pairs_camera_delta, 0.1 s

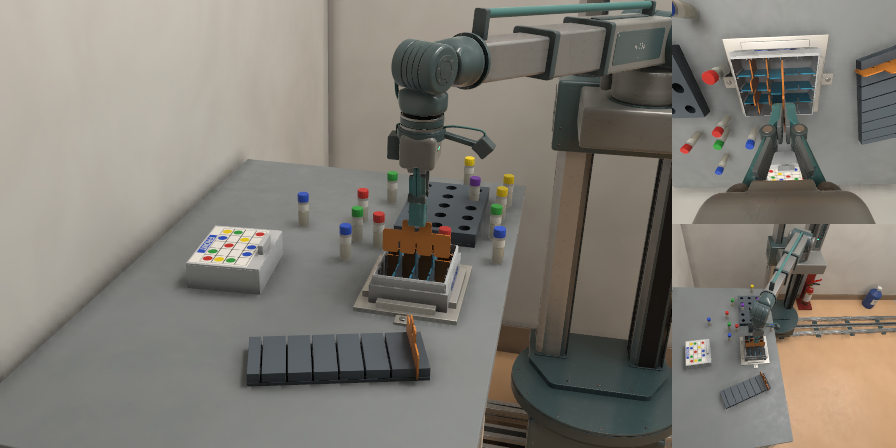R 123 -13 1235, 0 91 41, -27 40 -88, 1. Base. Camera 635, 0 -91 -41

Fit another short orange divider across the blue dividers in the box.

position x=+0 y=+23 z=+9 rotation rx=+0.0 ry=+0.0 rz=+0.0 grip=-1
